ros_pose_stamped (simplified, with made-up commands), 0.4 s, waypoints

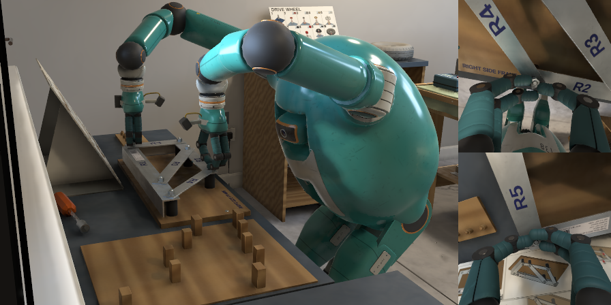R 508 -204 58, 0 0 -100, 23 97 0, 0, tips 0 -10 129, 12 1 127, -12 14 131. L 379 42 57, 0 0 -100, 15 -99 0, 2, tips 0 12 129, 12 -12 131, -12 -1 126. Base. Camera 830 1262 504, -36 -88 -30, -93 37 1
right_pose: {position: {x: 0.5078, y: -0.2035, z: 0.0585}, orientation: {x: 0.114, y: 0.994, z: -0.002, w: 0.000}}
right_gripper: {position: 0.0003}
right_thumb: {thumb_x: 0.0000, thumb_y: -0.0103, thumb_z: 0.1293}
right_index: {index_x: 0.0115, index_y: 0.0006, index_z: 0.1266}
right_middle: {middle_x: -0.0115, middle_y: 0.0137, middle_z: 0.1310}
left_pose: {position: {x: 0.3786, y: 0.0418, z: 0.0571}, orientation: {x: 0.997, y: 0.075, z: 0.001, w: 0.000}}
left_gripper: {position: 0.0016}
left_thumb: {thumb_x: 0.0000, thumb_y: 0.0123, thumb_z: 0.1292}
left_index: {index_x: 0.0115, index_y: -0.0116, index_z: 0.1313}
left_middle: {middle_x: -0.0115, middle_y: -0.0011, middle_z: 0.1263}
base: {forward: 0.0000, left: 0.0000, turn_left: 0.000}

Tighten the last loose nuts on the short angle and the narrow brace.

right_pose: {position: {x: 0.5119, y: -0.1987, z: 0.0565}, orientation: {x: 0.510, y: 0.860, z: -0.002, w: 0.001}}
right_gripper: {position: 0.0000}
right_thumb: {thumb_x: 0.0000, thumb_y: -0.0007, thumb_z: 0.1231}
right_index: {index_x: 0.0115, index_y: -0.0004, index_z: 0.1261}
right_middle: {middle_x: -0.0115, middle_y: 0.0017, middle_z: 0.1249}
left_pose: {position: {x: 0.3801, y: 0.0455, z: 0.0551}, orientation: {x: 0.931, y: -0.366, z: -0.002, w: 0.002}}
left_gripper: {position: 0.0000}
left_thumb: {thumb_x: 0.0000, thumb_y: 0.0051, thumb_z: 0.1242}
left_index: {index_x: 0.0115, index_y: -0.0008, index_z: 0.1260}
left_middle: {middle_x: -0.0115, middle_y: -0.0008, middle_z: 0.1261}
base: {forward: 0.0000, left: -0.0002, turn_left: 0.000}
